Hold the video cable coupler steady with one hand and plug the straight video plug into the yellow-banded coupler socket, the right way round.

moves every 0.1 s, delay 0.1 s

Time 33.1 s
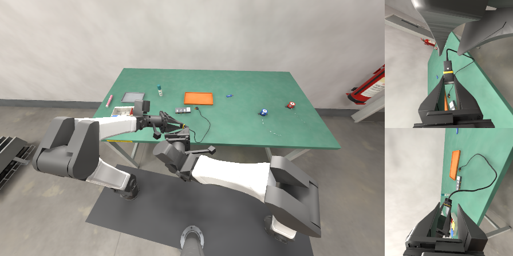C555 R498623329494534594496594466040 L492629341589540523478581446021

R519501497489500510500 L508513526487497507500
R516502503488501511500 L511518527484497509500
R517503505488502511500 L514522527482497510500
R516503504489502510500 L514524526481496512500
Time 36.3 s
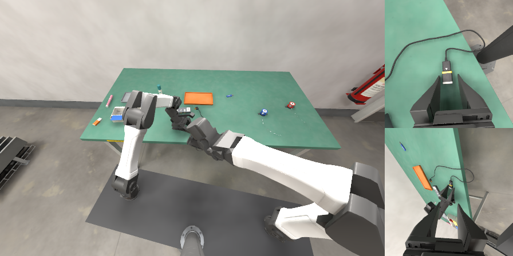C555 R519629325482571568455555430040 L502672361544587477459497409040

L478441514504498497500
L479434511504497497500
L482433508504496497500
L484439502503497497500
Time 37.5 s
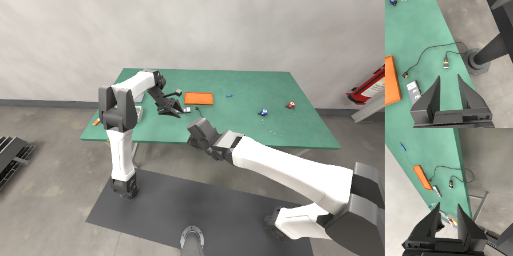C555 R519629325482571568455555430040 L488635363548586481466499406040

hold
hold
hold
hold
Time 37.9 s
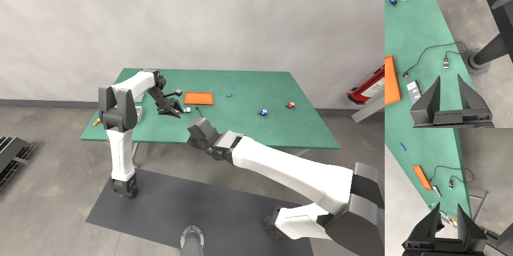C555 R519629325482571568455555430040 L488635363548586481466499406040

hold
hold
hold
hold
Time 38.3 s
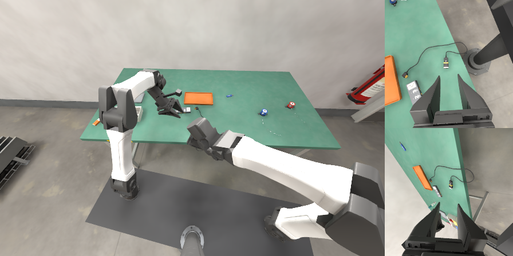C555 R519629325482571568455555430040 L488635363548586481466499406040

done
